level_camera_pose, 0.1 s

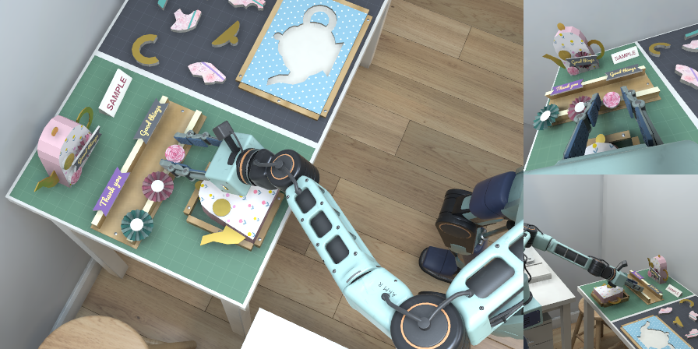R -159 1199 463, -75 56 35, 43 0 90, 48. Camera 1251, 0 94 33, 100 0 0
R460800366425556535543500590048

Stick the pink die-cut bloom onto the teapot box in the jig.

R460800366425556535543500590035
